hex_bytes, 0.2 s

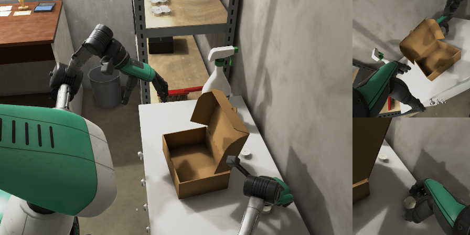R 245 771 519, -8 99 10, 79 0 61, 56, tips 15 11 124, 21 82 125, 4 83 125, -12 83 122, -28 85 109. L -93 590 755, 0 100 0, -99 0 -15, 96, tips 15 12 123, 21 -106 124, 4 -106 125, -13 -107 122, -28 -104 102. Camera 795, 0 66 75, 100 0 0

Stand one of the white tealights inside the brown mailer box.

7F48048438008008006B4800800800800800800800800800800800800800800800800800800800800800000800800800800800800800800800800800800800800800
